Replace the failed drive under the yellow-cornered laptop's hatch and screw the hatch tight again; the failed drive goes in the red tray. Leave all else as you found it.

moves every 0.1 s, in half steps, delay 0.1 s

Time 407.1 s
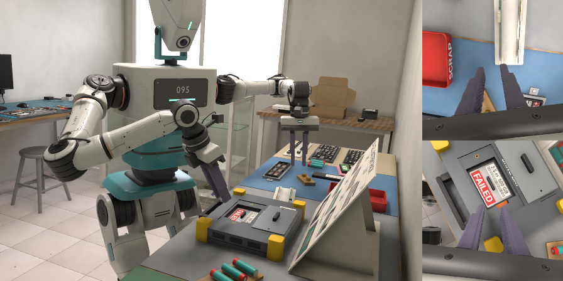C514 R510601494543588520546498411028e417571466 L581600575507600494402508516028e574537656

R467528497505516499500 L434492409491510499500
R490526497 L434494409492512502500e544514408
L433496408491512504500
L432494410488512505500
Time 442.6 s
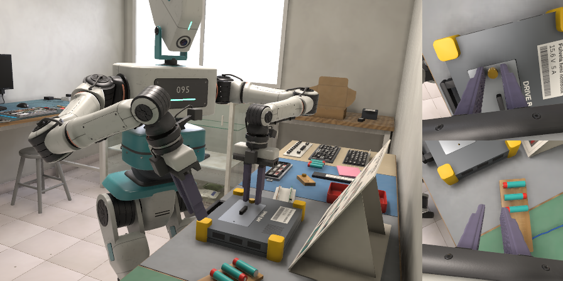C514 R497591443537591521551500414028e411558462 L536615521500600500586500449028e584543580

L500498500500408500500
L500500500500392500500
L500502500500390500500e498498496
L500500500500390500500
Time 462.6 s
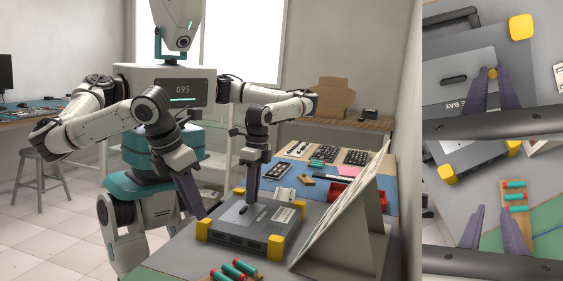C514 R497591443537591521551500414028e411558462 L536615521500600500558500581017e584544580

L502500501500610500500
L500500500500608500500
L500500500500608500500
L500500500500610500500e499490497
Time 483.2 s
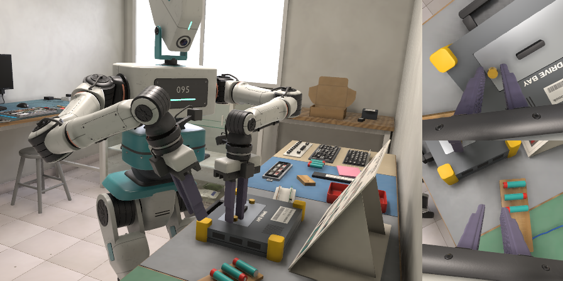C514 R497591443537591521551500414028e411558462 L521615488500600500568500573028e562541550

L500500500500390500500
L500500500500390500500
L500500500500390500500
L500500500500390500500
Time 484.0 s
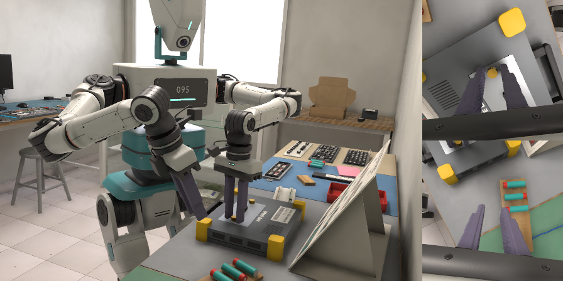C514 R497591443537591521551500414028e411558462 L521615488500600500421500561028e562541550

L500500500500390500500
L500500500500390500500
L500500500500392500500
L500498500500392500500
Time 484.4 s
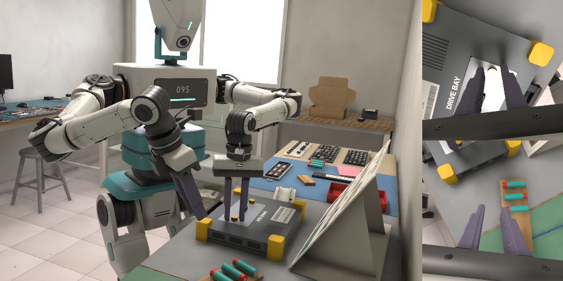C514 R497591443537591521551500414028e411558462 L521615488500600500402500483028e563542550

L500498500500390500500
L500500500500390500500
L500500500500392500500
L500500500500392500500
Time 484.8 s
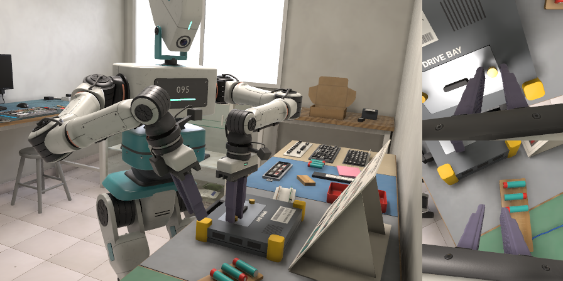C514 R497591443537591521551500414028e411558462 L521614488500600500446500416028e563543551

L500500500500390500500
L500500500500390500500
L500500500500390500500e500496500
L500500500500398500484
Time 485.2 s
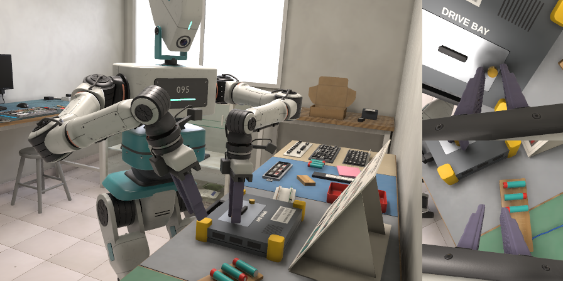C514 R497591443537591521551500414028e411558462 L521614488500600500526500403028e563543551

L500500500500430500500
L500500500502466501500
L500500500502488501500
hold
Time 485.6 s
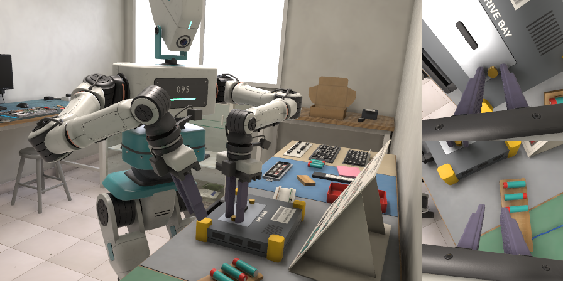C514 R497591443537591521551500414028e411558462 L521614488500600500565500424028e563543551

hold
hold
hold
hold
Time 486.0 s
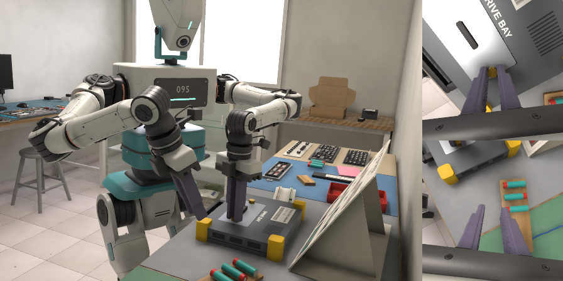C514 R497591443537591521551500414028e411558462 L521614488500600500565500424017e562543550

hold
L500500500500546500500
L500500500500592500500
L500500500500608500500
L500500500500610500500
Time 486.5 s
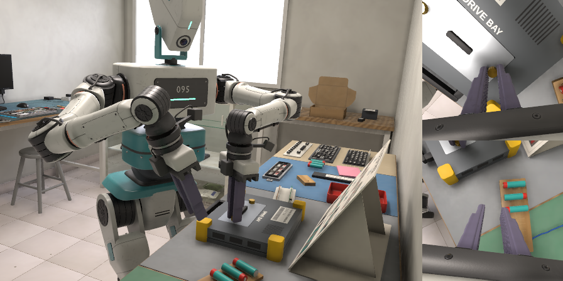C514 R497591443537591521551500414028e411558462 L521614488500600501536501407016e562543550

L500500500500610500500
L500500500500608500500
L500500500500608500500
L500500500500610500500
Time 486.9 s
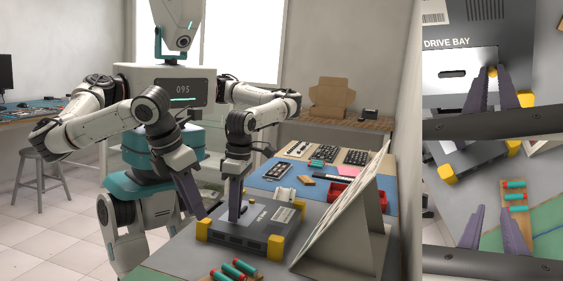C514 R497591443537591521551500414028e411558462 L521614488500600500456500410016e562542550

L500500500500610500500
L500500500500610500500
L500500500500610500500
L500500500500608500500
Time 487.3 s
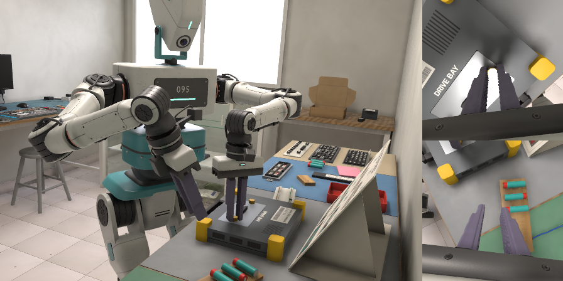C514 R497591443537591521551500414028e411558462 L521614488500600500404500473016e562542550

L500500500500608500500
L500500500500610500500
L500500500500610500500
L500500500500608500500
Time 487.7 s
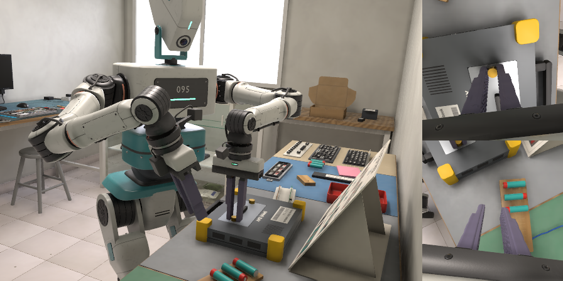C514 R497591443537591521551500414028e411558462 L521614488500600500415500552016e563542551

L500500500500608500500
L500500500500610500500
L500500500500610500500
L500500500500610500500
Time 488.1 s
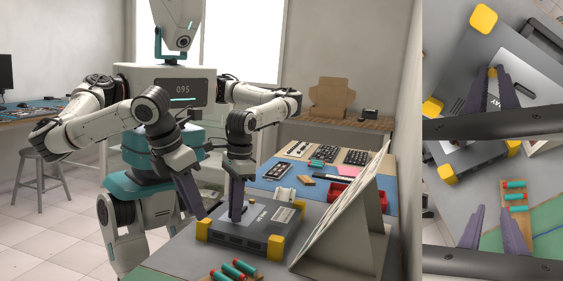C514 R497591443537591521551500414028e411558462 L521614488500600499481501598016e563541551

L499500502500610500500
L499500502501608498500
L499500502501608498500
L499500502500610500500
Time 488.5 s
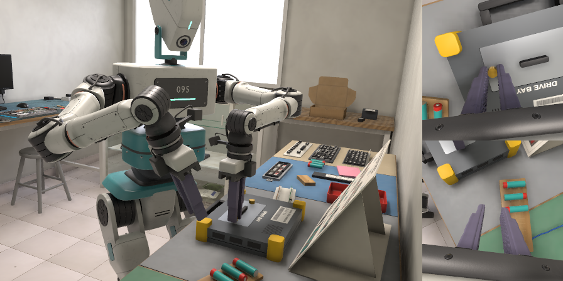C514 R497591443537591521551500414028e411558462 L521614488500600500560500580016e563541551

L499500502502610501500
L499500502502610501500
L499500502500610500500
L499500502500602500512
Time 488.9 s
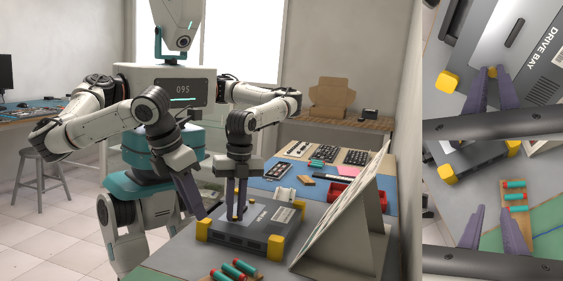C514 R497591443537591521551500414028e411558462 L521614488500600500600500510016e563541550

L499500502500570500500
L499500502500534500500
L501500498500512500500
L501500498
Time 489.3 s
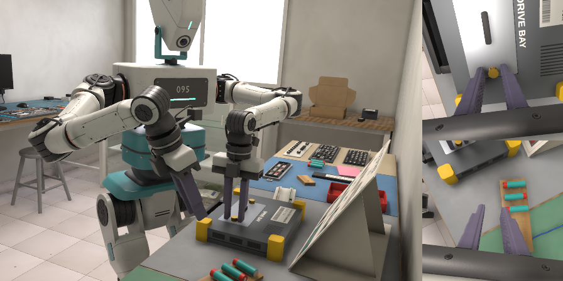C514 R497591443537591521551500414028e411558462 L521614488500600500590500457028e563541551

hold
hold
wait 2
L500500500500454500500
L500500500500408500500
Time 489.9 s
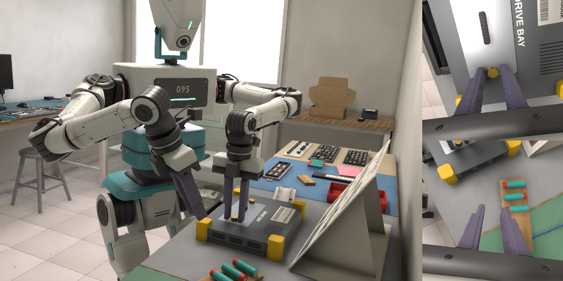C514 R497591443537591521551500414028e411558462 L521614488500600500590500456028e563541551

L500500500500392500500
L500500500500390500500
L500500500500390500500
L500500500500390500500
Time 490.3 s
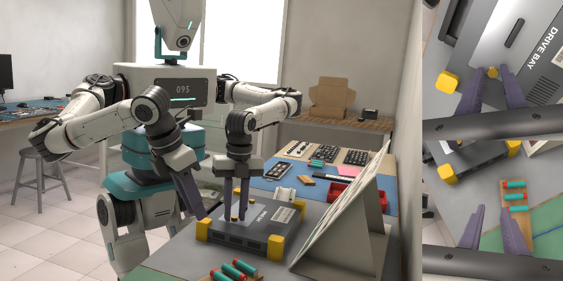C514 R497591443537591521551500414028e411558462 L521614488500600500595500530028e563541551

L500500500500390500500
L500500500500392500500
L500500500500392500500
L500500500499390502500e502496501
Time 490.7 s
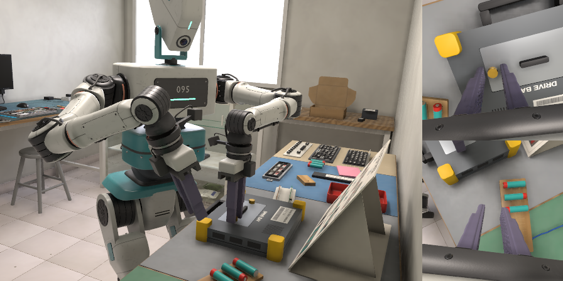C514 R497591443537591521551500414028e411558462 L521614488500600500542500591028e562542550

L500500500499390502500
L500500500500390500500
L500502500500392500500
L500500500500392500500
